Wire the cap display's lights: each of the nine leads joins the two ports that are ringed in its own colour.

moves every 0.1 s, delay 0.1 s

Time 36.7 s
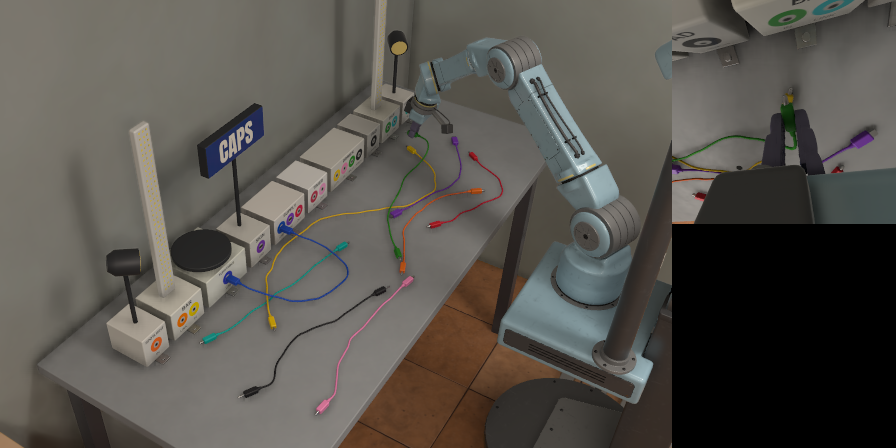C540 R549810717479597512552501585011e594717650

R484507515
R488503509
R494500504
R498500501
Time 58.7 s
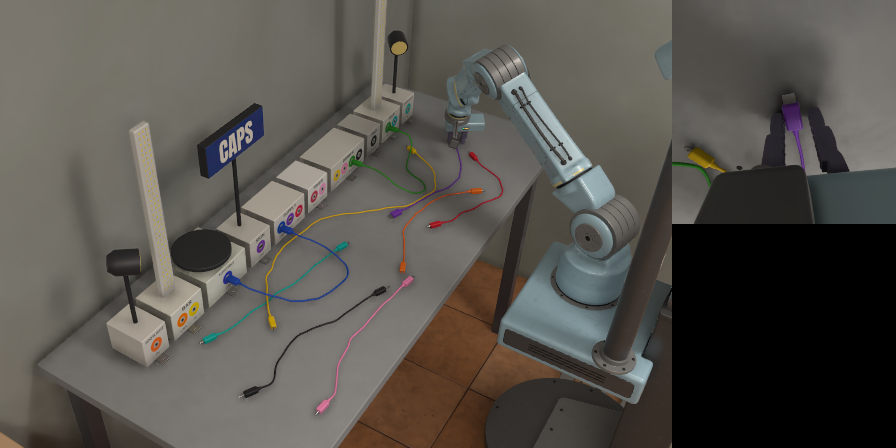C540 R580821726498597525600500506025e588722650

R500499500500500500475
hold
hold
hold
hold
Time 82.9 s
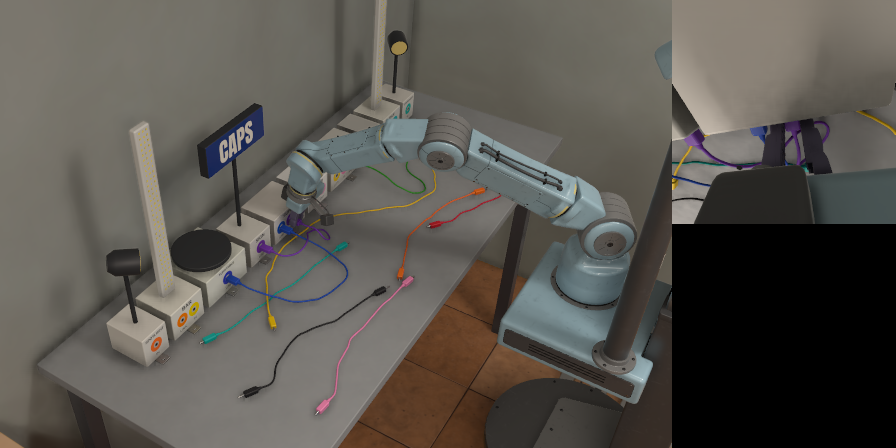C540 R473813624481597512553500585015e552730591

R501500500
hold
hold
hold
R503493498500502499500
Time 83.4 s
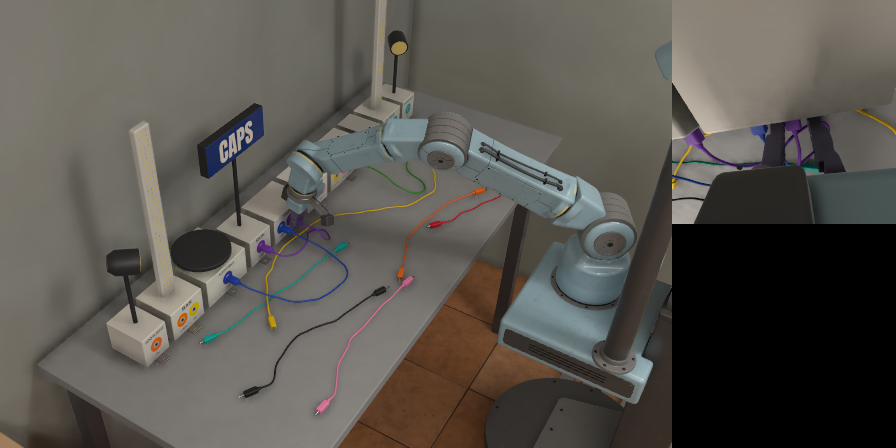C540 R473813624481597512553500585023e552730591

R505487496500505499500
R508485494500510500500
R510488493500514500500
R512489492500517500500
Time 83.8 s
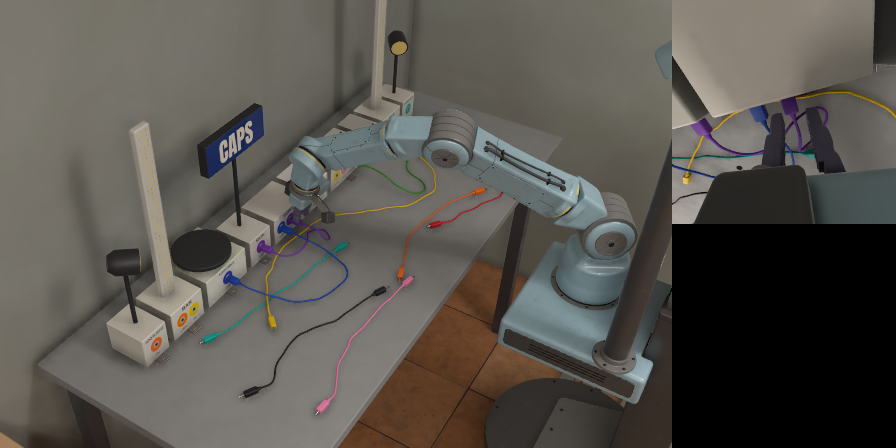C540 R476808622483598514562499579023e554727589

R514489491500518500500
R515492488500518500500
R516496486500519500500
R516499484500519500500
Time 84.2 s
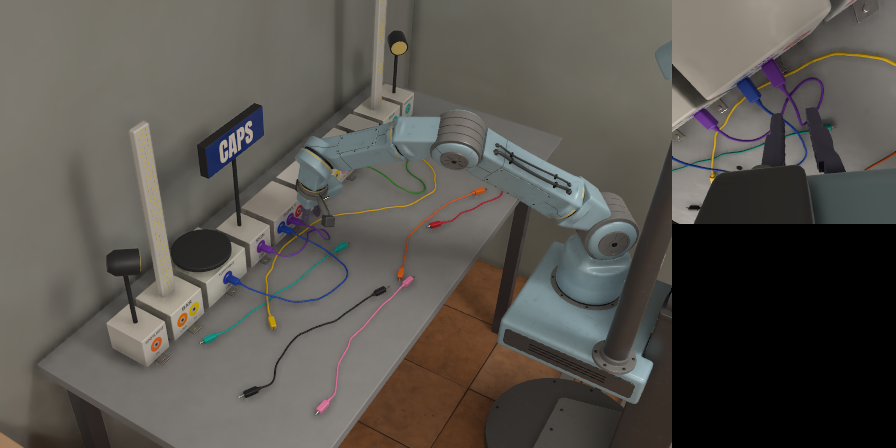C540 R482804618487597518581500559023e557722580

R517501483500518500500
R517503482500518500500
R517503482500518500500
R517503482500518499500
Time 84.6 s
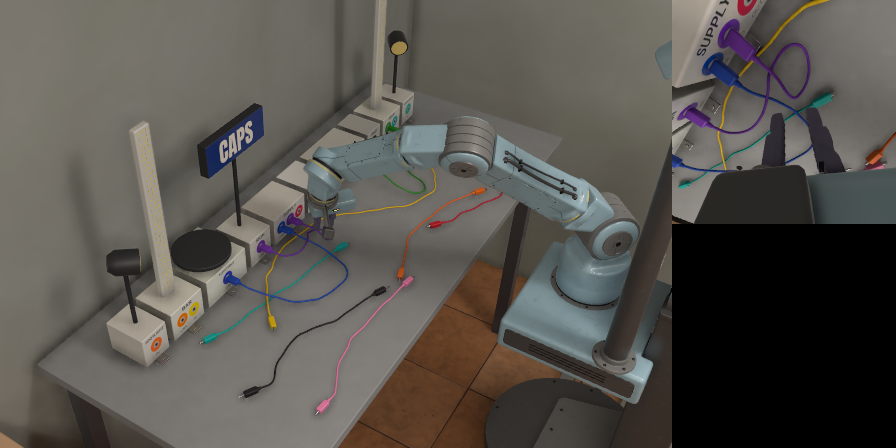C540 R489804610492597522594500534023e560719570

R517502482500518499500e505501475
R517503482500518500500
R517503481500518500500
R517502482500519500500
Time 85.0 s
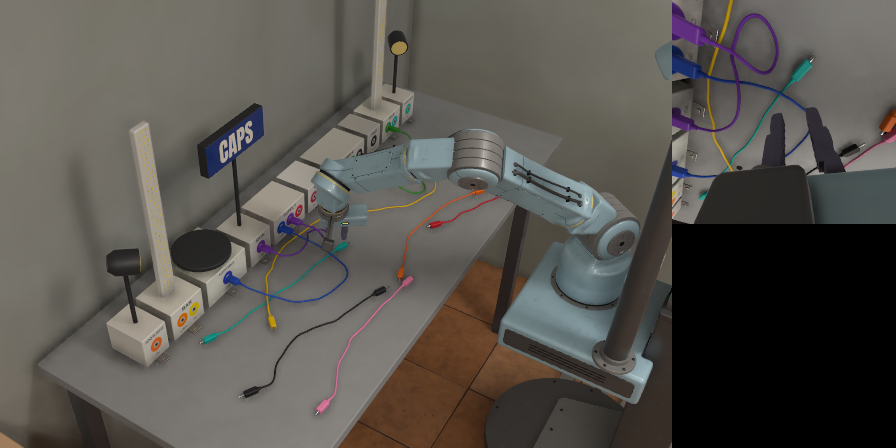C540 R497805603498597523600500507023e563718560

R518502481500519500500
R517502481500518499500
R517503481500518499500
R517504482500518500500
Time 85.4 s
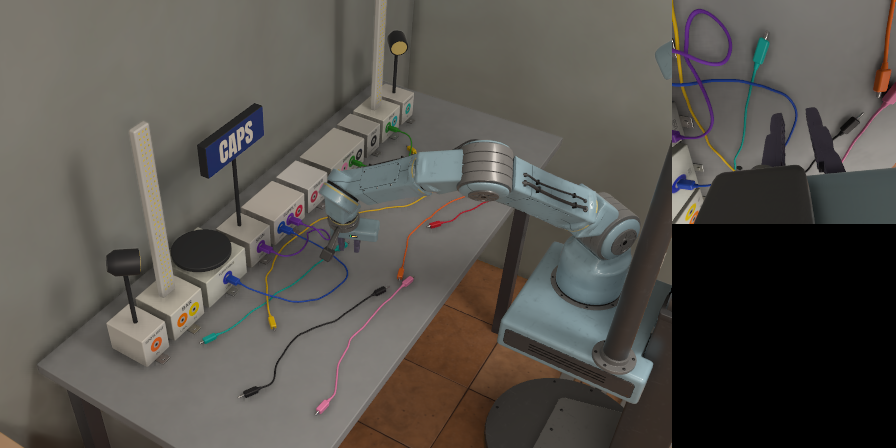C540 R505806593506597523597500475023e567718549

R518503482500518500500
R517503482500518499500
R516504482500518499500
R515505483500518500500
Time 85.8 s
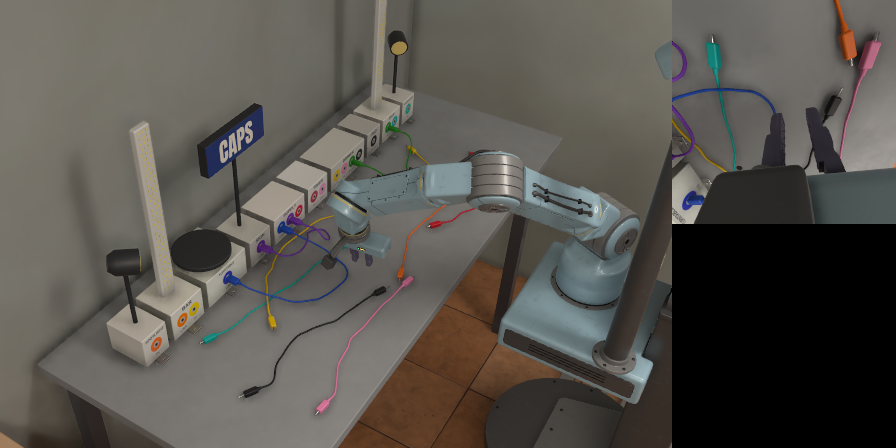C540 R512808586512597521588500452023e569719543

R515505484500518500500
R515505484500518500500
R513505485500517500500
R511505488500515499500
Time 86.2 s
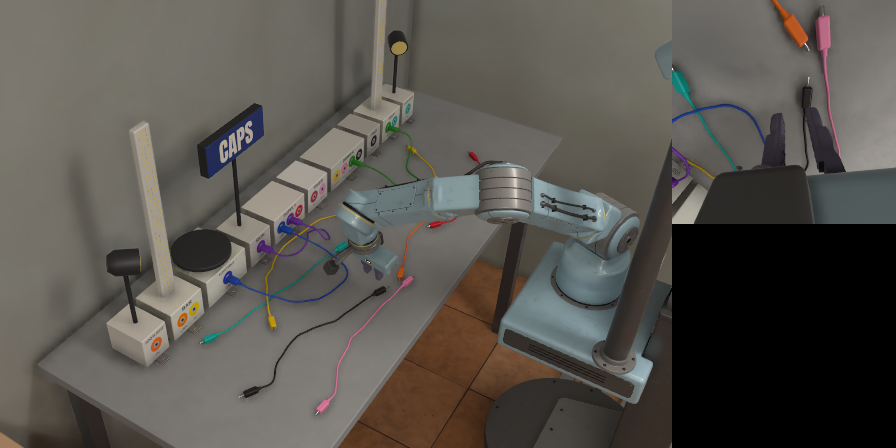C540 R518810579516597517572500430023e572720536

R509504490500512499500
R507503492500508500500
R505502495500505500500
R502501498500503500500
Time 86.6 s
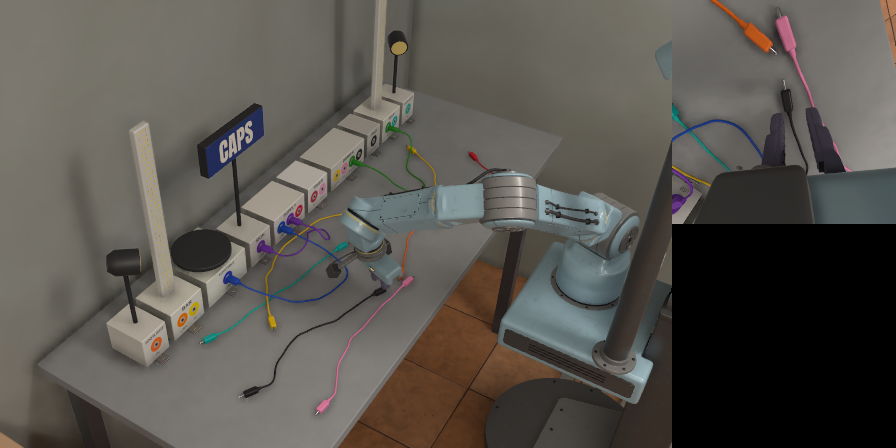C540 R522811575519597515560500420023e574722532

hold
hold
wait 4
R500506502
R499512504
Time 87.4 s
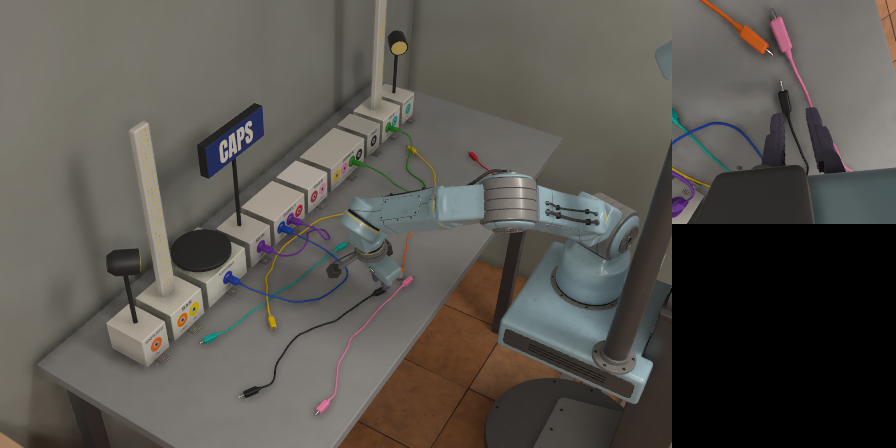C540 R522811575520597514558500419023e574722532

R499517506500500499500
R500518505
R500515503
R500510501
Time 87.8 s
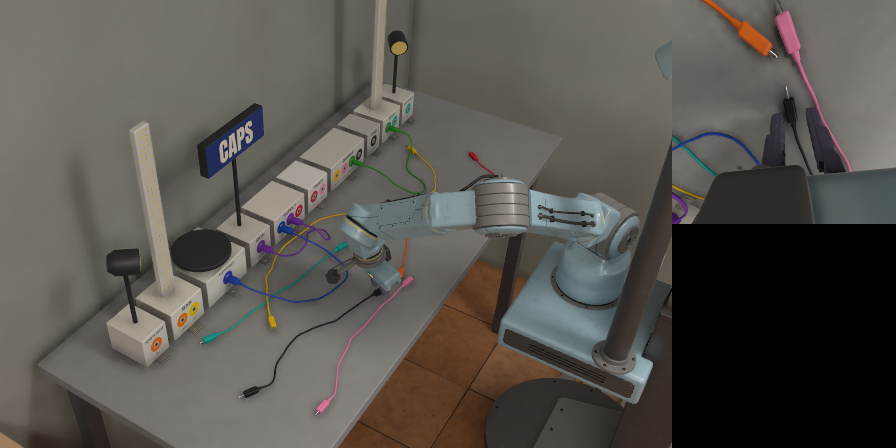C540 R522818577521597514558500419023e571726532

R500505500
R500502500
hold
hold
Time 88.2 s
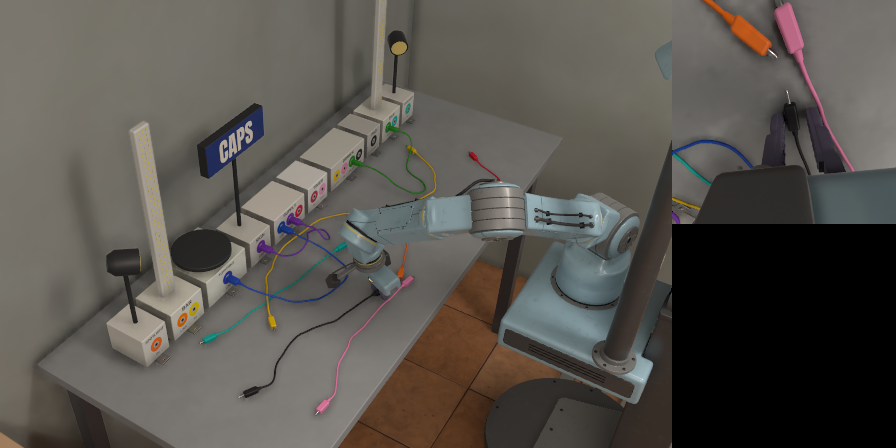C540 R522821577521597514558500419023e569728532

R500499500500500500477
hold
R500500500
hold
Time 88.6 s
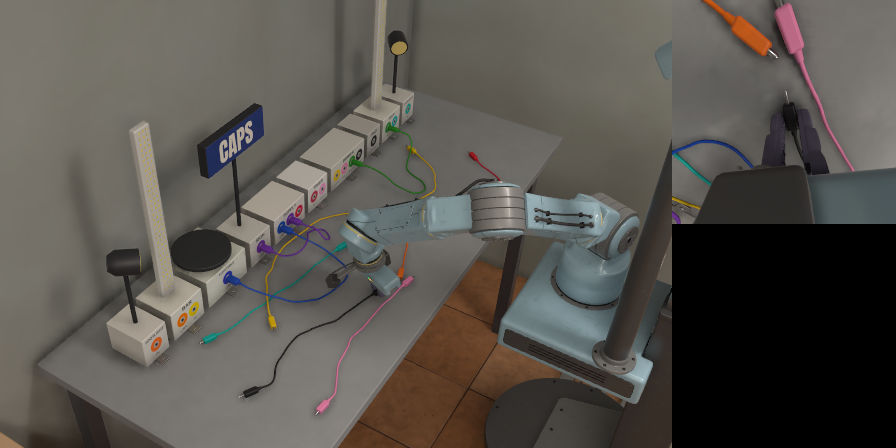C540 R522821577521597514558500419012e570727532

hold
hold
hold
hold
R500491504500498500500
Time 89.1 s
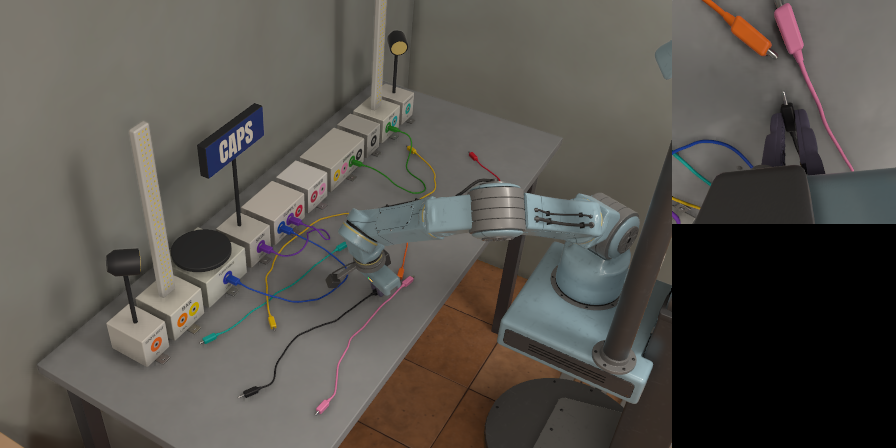C540 R522821577521597514558500419011e570727532

R501482508500496500500
R503479517500491500500e506485508
R503481525500486500500
R503482530500483500500
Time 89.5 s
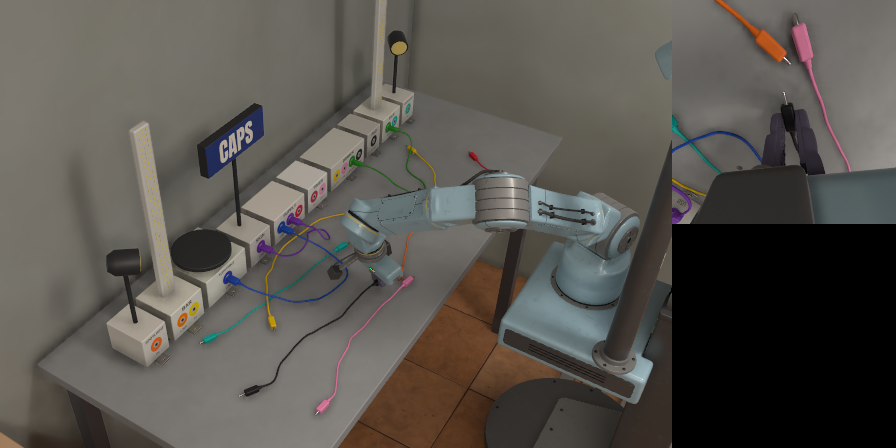C540 R523815581519597516564500423011e571723535

R504483532501481500500
R504487533501481500500
R504489536500481501500
R504493539500482500500
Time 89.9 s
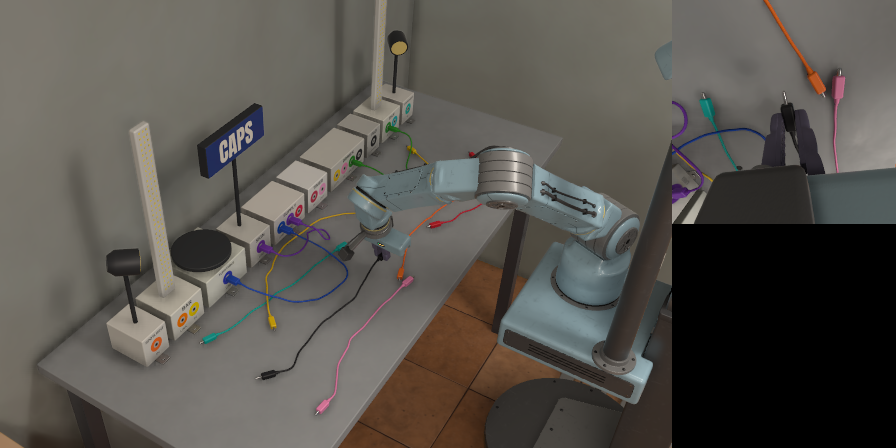C540 R524807597514597521585500447011e573713546

R504497539500482500500
R504499540500481500500
R505499542500481500500
R505500542501481500500
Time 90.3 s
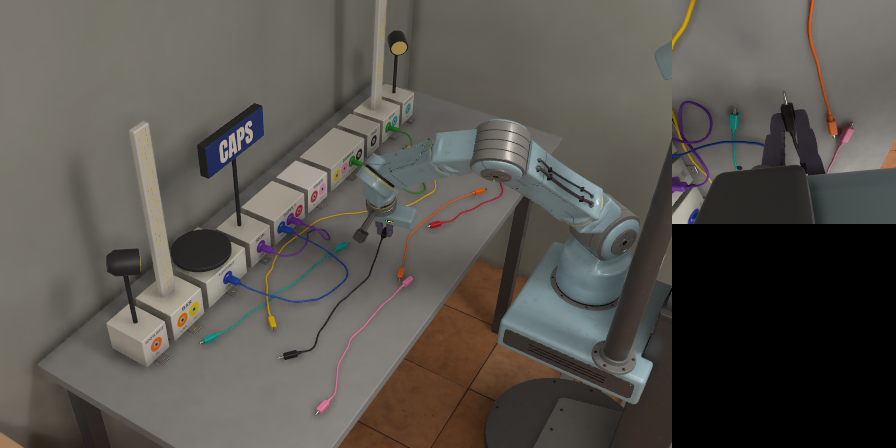C540 R526806612508597523595500469011e572709556

R505500541501481501500
R505500540500482501500
R505500541500482500500
R505500541500481500500
